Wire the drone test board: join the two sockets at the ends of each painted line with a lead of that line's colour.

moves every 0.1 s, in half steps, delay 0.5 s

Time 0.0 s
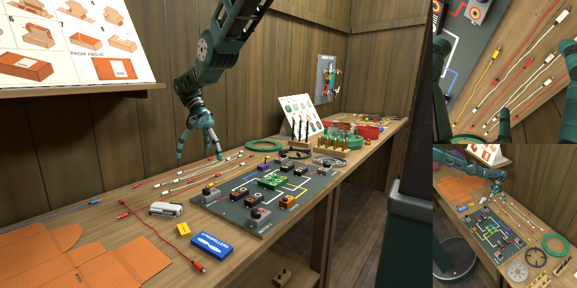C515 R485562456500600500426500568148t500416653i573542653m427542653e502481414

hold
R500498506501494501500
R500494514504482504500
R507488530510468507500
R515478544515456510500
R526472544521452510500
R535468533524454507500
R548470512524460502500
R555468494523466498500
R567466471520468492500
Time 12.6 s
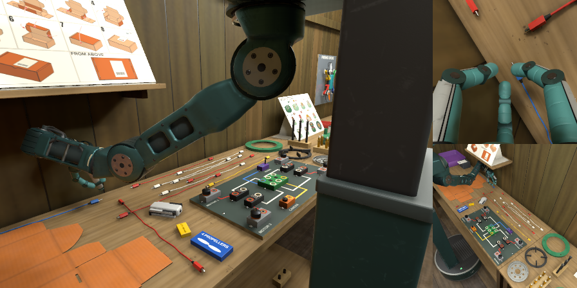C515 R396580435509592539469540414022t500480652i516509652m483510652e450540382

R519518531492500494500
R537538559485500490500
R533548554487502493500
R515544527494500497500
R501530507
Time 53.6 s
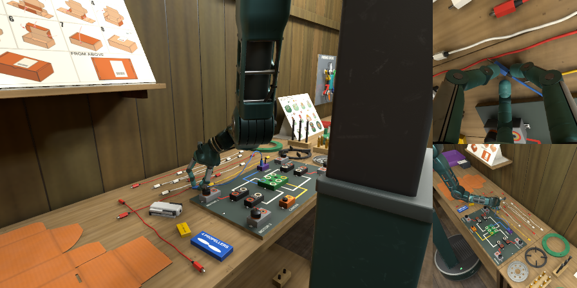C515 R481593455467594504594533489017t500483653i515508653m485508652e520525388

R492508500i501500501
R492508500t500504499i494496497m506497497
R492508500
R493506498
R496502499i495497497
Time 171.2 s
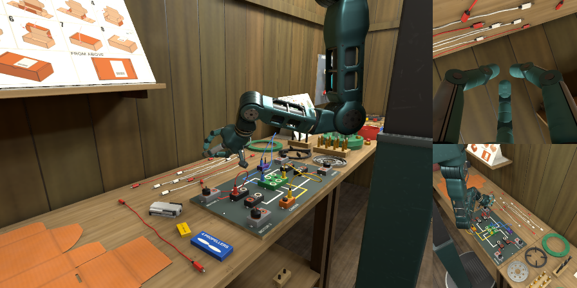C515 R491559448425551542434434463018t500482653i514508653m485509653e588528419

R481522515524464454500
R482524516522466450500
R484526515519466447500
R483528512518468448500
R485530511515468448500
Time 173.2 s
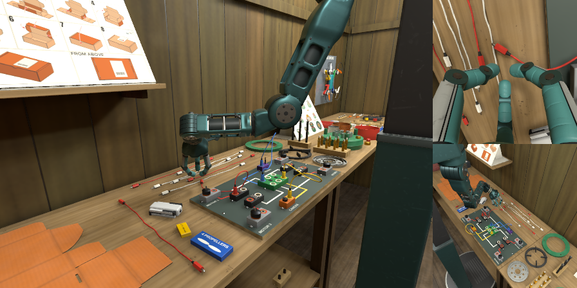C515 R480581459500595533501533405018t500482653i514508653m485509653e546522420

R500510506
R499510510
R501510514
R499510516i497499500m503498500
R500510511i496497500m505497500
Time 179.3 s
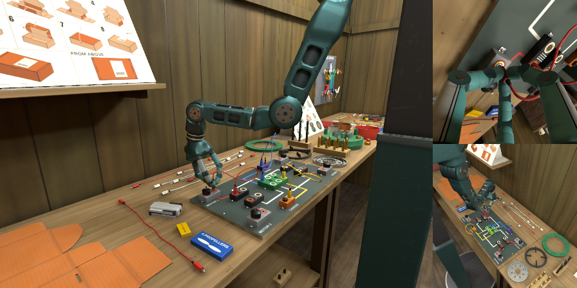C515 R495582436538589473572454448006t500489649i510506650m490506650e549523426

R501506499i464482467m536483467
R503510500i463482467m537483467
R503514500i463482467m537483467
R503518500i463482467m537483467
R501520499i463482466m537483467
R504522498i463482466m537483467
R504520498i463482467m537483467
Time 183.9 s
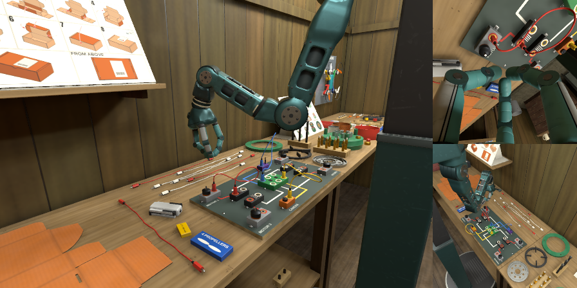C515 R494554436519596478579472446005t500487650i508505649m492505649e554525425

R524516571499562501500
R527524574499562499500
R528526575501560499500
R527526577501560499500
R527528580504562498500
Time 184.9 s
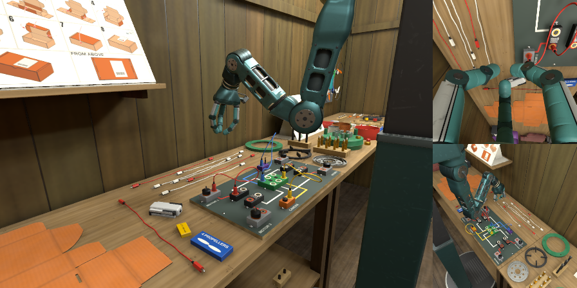C515 R504544463478597495510497401018t500483653i515509653m485509653e565527425

R529538592517558488500
R528546588516554482500
R523558576515546475500
R516566559512536470500
R509576538504522469500
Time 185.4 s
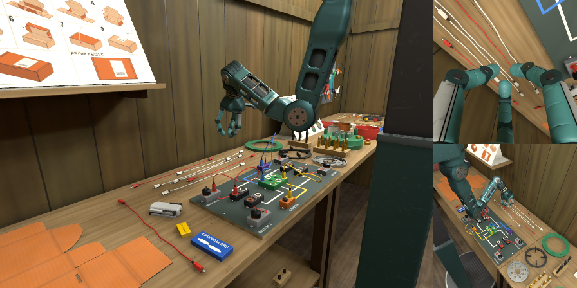C515 R511552486483598513457505410018t500483653i515509653m485509653e562527429

R504580520496508472500
R503576506491498481500
R503564500490494488500
R503538497493496496500
R501514499
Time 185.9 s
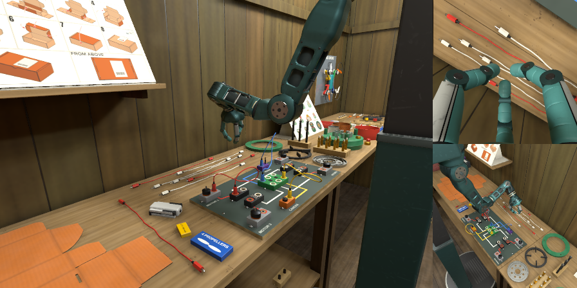C515 R519565507509596528426525438018t500483653i515509653m485509653e552522439

hold
hold
R521532506499504499500
R540562510499506499500
R537562510499506499500
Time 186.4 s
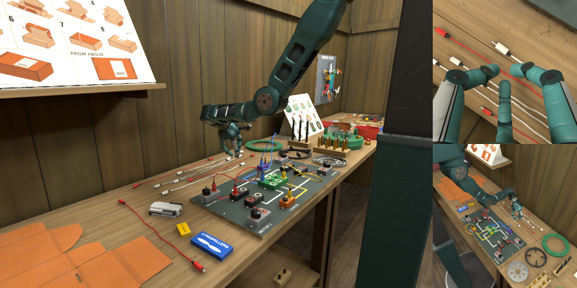C515 R520581509525594523430534438018t500483653i515509653m485509653e543517445

R516538506
R503520503
R500512500
R504508501
R509508505
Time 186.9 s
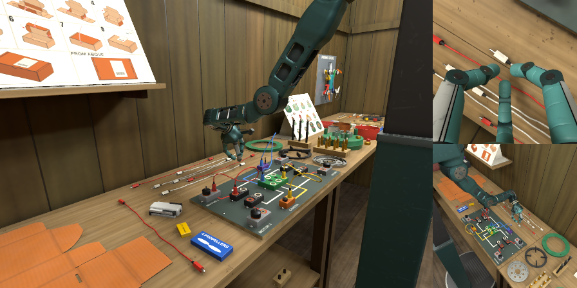C515 R524587510526594522428533439018t500483653i515509653m485509653e544517447

R513508509
R513508509t500502500i497499500m503498500
R510508507t500499500i496497500m505497500
R507508504i496498500
R506508503t500504498i493496496m507496496
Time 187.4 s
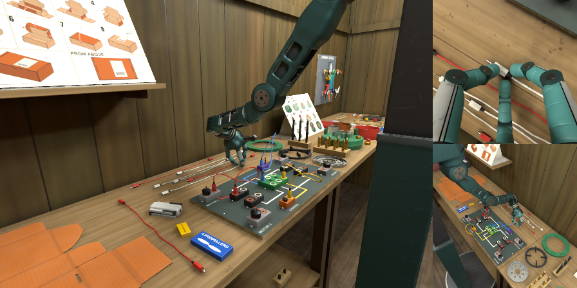C515 R526593511526594522428534440018t500483653i515509653m485509653e542515449

R509508502t500507498
R507506501t500507498i492495495m508495495
R506502500t500506498i491494495m509495495
R503496500t500507497i490494494m510494494
R501488499i489493494m511493494
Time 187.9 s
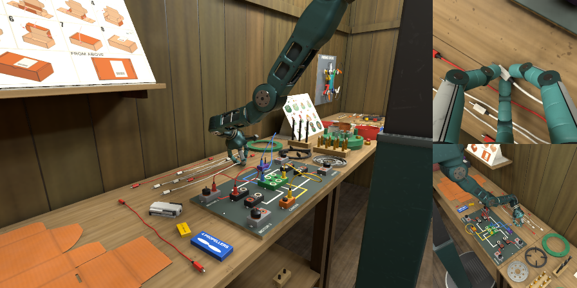C515 R528593513526594522428534440014t500484652i513508653m488507653e543515450

R501476499t500508496i488493493m512493493
R501464499t500508496i487492492m513492492
R500456500i486491491m514492491
R500454500t500508496i485491491m515491490
R500470500i484491491m516491490
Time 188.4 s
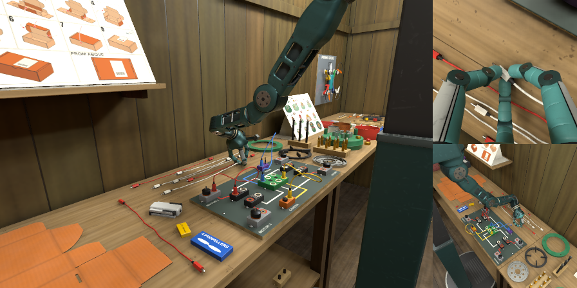C515 R529593513526594521428534440011t500487651i513507652m488507652e544516450

Rt500509496i483490490m517490490
Rt500510495i482490489m518490489
Ri481489488m519489488
R500498500t500511494i480489487m520489487
R500482500502502504500t500512493i479488486m521488486
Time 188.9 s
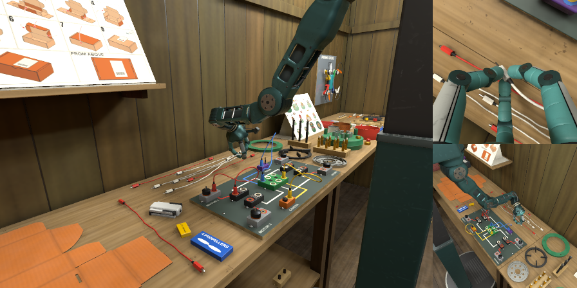C515 R529584513526594521428533440009t500489650i512507651m489507651e548518447

R500464500502504510500m522488485
R503444500504504517500t500513492i478487484m523487484
R504432498502504524500i477487484m524487483
R507426493503500530500t500514492i476486483m524487482
R508426486504496531500t500515491i475486482m525486481
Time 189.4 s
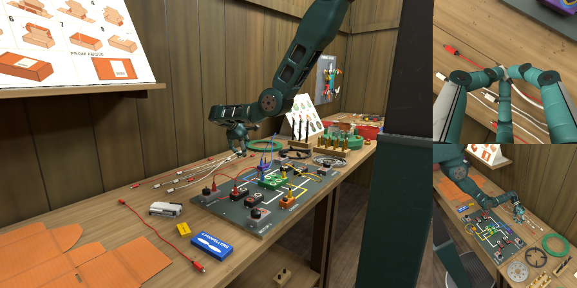C515 R529582513526594521428533440008t500490650i511507651m489506651e548518446

R512428473504492531500i474486481m526486480
R516430463504488528500t500516490i473485480m527485479
R521434448502482527500t500517490i472485479m528485479
R526440434501478525500t500517489i472485478m528485478
R529448418497474521500t500518489i471484477m529484477
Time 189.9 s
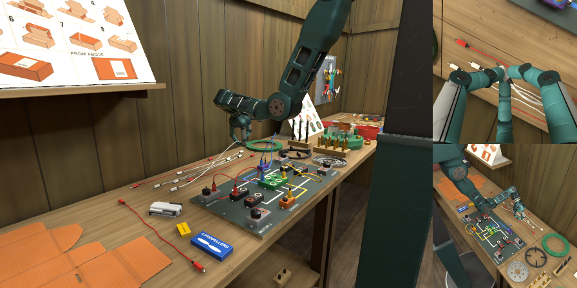C515 R529568513510597523421522442007t500490650i511507651m489506651e555522442

R532454410494470519500t500518488i470484476m530484475
R533466405489468512500t500519488i469483475m531483475
R533478405486466506500t500520487i469483474m532483473
R525490420479470499500i468483473m532483473
R517498437474476495500t500521486i467482472m533482471
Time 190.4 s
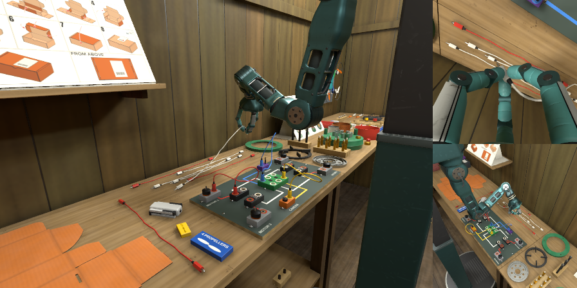C515 R533551502483595525426504433007t500491650i511506651m489506651e567527431

R511504459476476494500i466482471m534482470
R509508467479472497500t500522485i466482470m535482469
R515522454477472498500i465481469m535481468
R523538437476476497500t500523484i464481468m536481467
R522556444473478494500t500524483i464481467m536481466
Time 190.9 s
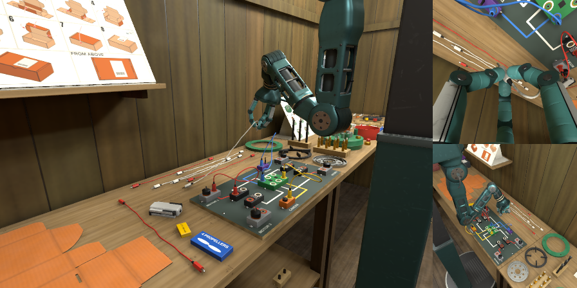C515 R540543478469595508447490416006t500491649i511506651m489506651e579528417

R513566468473480494500i464481467m537481466
R504572490470482491500t500523484i464481467m537481466
R500574500470486491500i464481467m537481466
R499582504474490493500i464481467m537481466
R500590503481494494500i464481467m537481466
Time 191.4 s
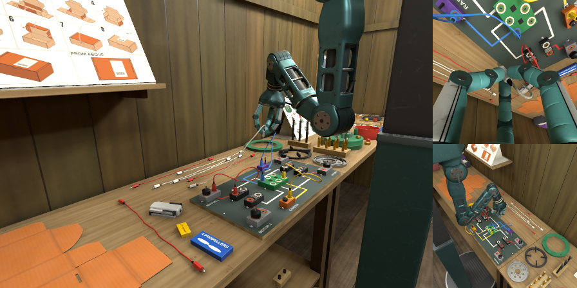C515 R544548465474595481467473410006t500491649i511506651m490506651e580528414

R501580499i463481467m537481466
R501560499499500499500i463481467m537481466
R500534500i463481467m537481466
Ri463481467m537482466
Ri463482466m537482466
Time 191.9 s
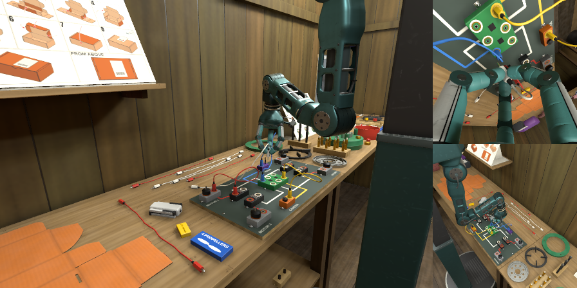C515 R546566460485588455477452415006t500491649i511506651m490506651e579528415

Rt500525482i465480467m535480467
hold
R500500500
R500504500499500499500
R500508500
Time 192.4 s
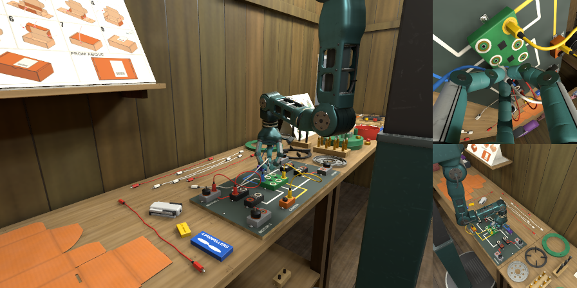C515 R546579460487586451477449417006t500491649i511506651m490506651e579528415

R500508500
R500506500
R500508500
R500508500
hold
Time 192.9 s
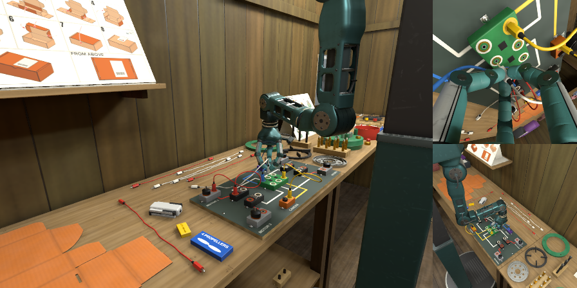C515 R546580460487586451477449417006t500491649i511506651m490506651e579528415

hold
hold
R500504500
R500508497
R500512497
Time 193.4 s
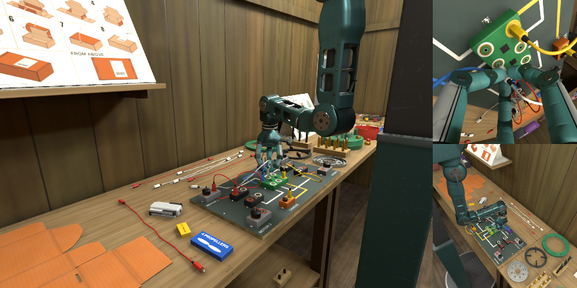C515 R546582460487586450477449417006t500492649i511506650m490506651e579528415

R500516497
R500518500
R500516500
R500520497
R500522494
R498522490
R498520490499498499500
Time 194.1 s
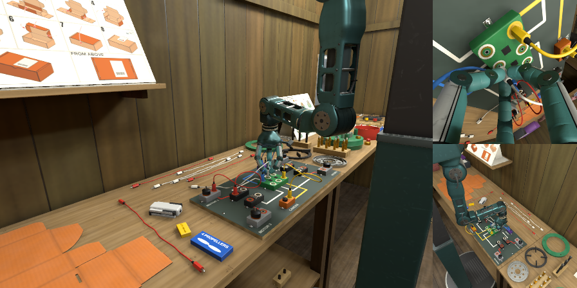C515 R546583460487586451477449417005t500492649i511506650m490506651e579528415

R498520490
hold
hold
R498510496
R500502500
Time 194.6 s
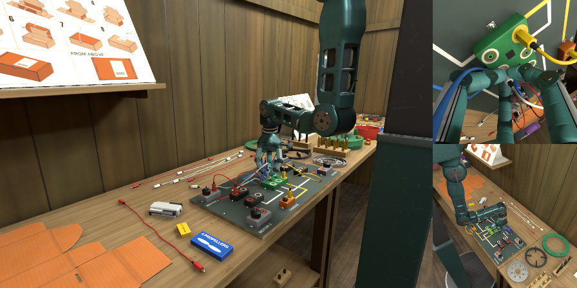C515 R546585460487586451477449417005t500493648i511506650m490506650e579528415

R500500500
R500498500t500522485i465480469m535480468
R500498500t500515491i473484479m527484479
Rt500501500i490494494m510494494
Rt500490504i504502501m496502501
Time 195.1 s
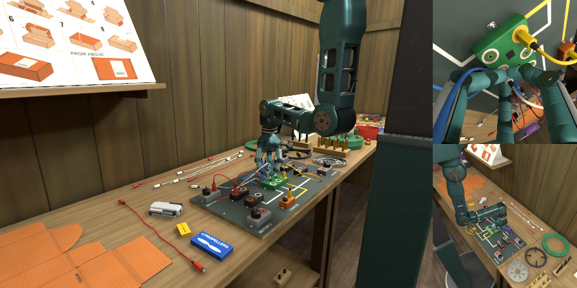C515 R546585460487586451477449417005t500493647i511506650m490506650e579528415

Rt500489504i506503502m494503502
R500500500t500489504i506503502m494503502
Rm495503501
Rt500492503i501500500
Rt500492503
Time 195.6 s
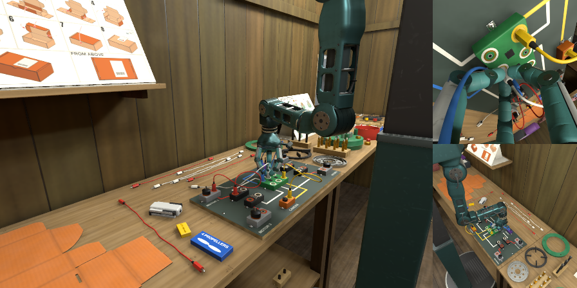C515 R546585460488586450477449417007t500491649i512507651m489507651e579528415

R499496501t500491503
R499492501
R500488500t500492503
R501488501m501500500
R500492500t500498501m502499500
R500496500t500504499
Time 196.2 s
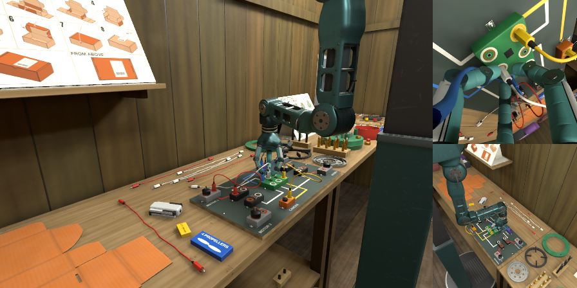C515 R546584460488586450477449417020t500484651i517510653m483510652e579528415

Rt500505498
hold
Rt500502499
hold
R500490500t500501500
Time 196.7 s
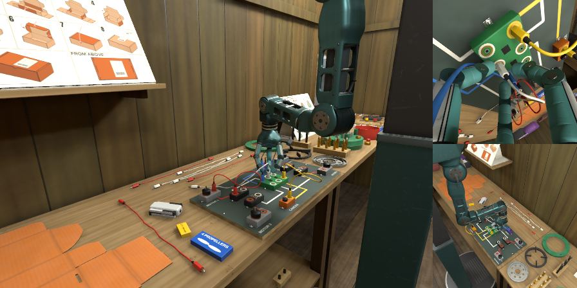C515 R546582460488586450477449417026t500476654i517510653m483510653e579528415

R500472500
R499450501
R499436501
R500446500
R500472500
hold
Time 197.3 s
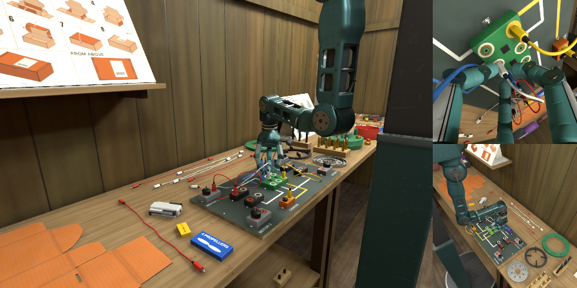C515 R546581460488586450477449417022t500481652i517510653m484509653e579528415

R500500500
hold
hold
R500490500e500490500
R500476500e500476500
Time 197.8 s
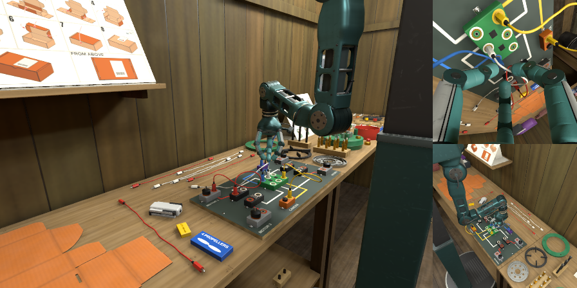C515 R546569460488586450477449417022t500481652i517510653m484509653e578528417

R500464500e501462499
R500464500e501462499
R500474500e501472499
hold
hold
hold
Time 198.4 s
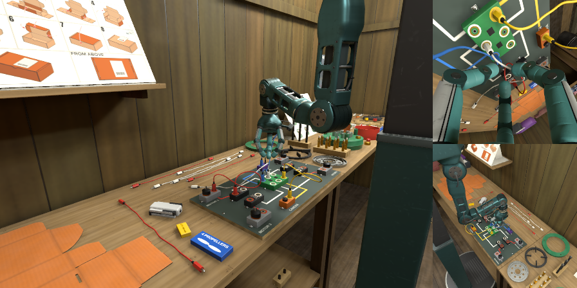C515 R546566460488586450477449417022t500481652i517510653m484509653e578526417

hold
R499498499503514503500t500501500i498499500m501499500
R499496499506528505500t500503499i496498498m504498498
R499494501509542511500t500501500i499499500m501499500
R497492503512552514500
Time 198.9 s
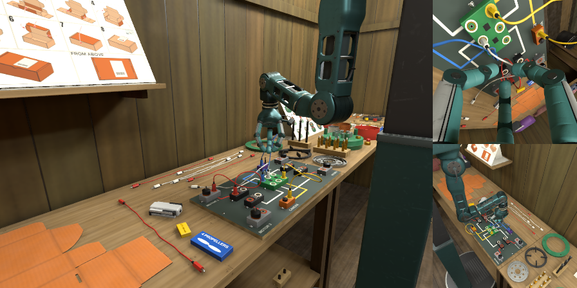C515 R546562460488586450477449417022t500481652i517510653m484509653e578521417

R496490502511560515500
R494490503508562515500
R490490505503562514500
R489492506500562511500
R485492511495562512500
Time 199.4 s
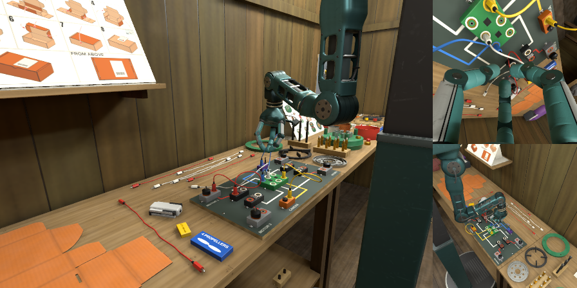C515 R545561460473587458462451422017t500483652i515508652m486508652e580521414

R482492513491562510500
R478494515489562512500
R477496516491562510500
R474496517491562510500
R471496517491560510500
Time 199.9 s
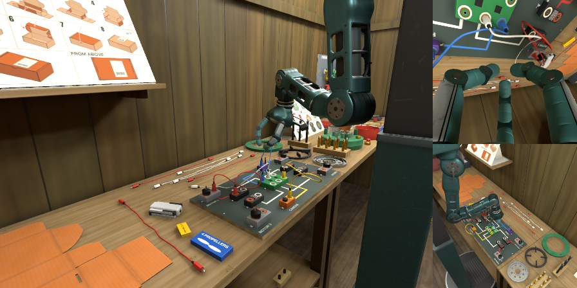C515 R543558462447583485432448449019t500483652i515509652m485509653e583519403

R471498517492560512500
R470500518493560510500
R471502517495558512500
R469502515496556513500
R471502514496556513500
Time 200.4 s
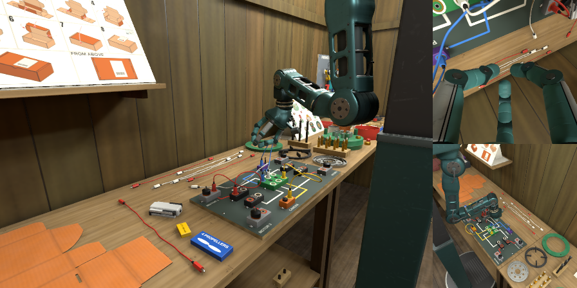C515 R536557467438578511422438496019t500483652i515509652m485509653e585519402

R472500512496556516500
R471502511496556519500
R471504508498556520500
R471502508498556523500
R472502507497556527500
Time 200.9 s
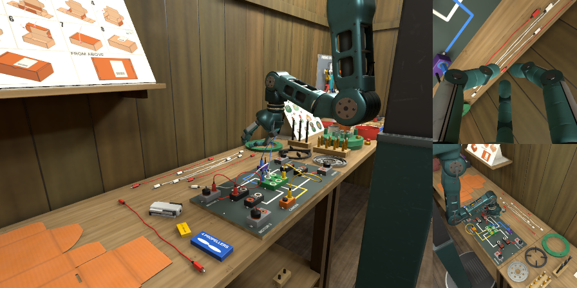C515 R529557472443573538437431536019t500483652i515509652m485509653e587519404

R472502504494556530500
R470502503493556534500
R472502501490552537500
R470502500489550539500
R472502495487548540500
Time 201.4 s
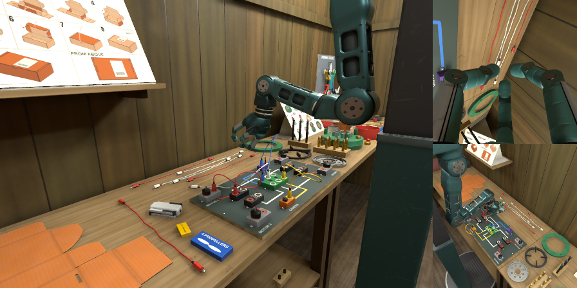C515 R521557475456565562474425561019t500483652i515509652m485509653e590519407

R470502494485546543500
R471504490482542543500
R470502488479540543500
R471502484476540543500
R470500483475538545500
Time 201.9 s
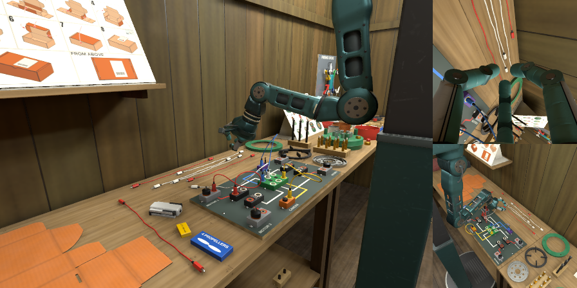C515 R514558476470559575528430566019t500483652i515509652m485509653e592519409

R469502480471536544500
R469502477468532544500
R469502474463532542500
R469502472461530540500
R466502469457530534500
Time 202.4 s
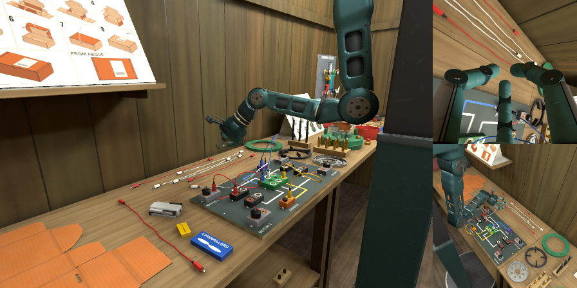C515 R507558473476563574573461557019t500483652i515509652m485509653e593519411

R465504467455528532500
R463508466450526530500
R465514465449526529500
R466522466447528525500
R469532469447528519500
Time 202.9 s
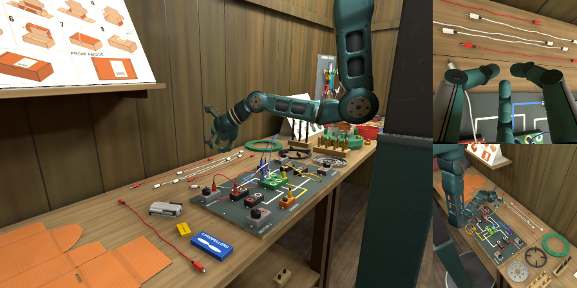C515 R498559466471574560593507536019t500483652i515509652m485509653e593519412

R478556477447530513500
R484576485449530505500
R491582492464520494500
R496570496481508488500
R500542497493502490500
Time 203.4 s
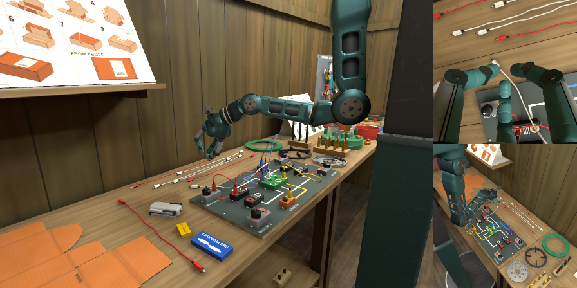C515 R489563456463587532592539502019t500483652i515509652m485509653e589520414

R501516499
hold
hold
R479530511
R461560521
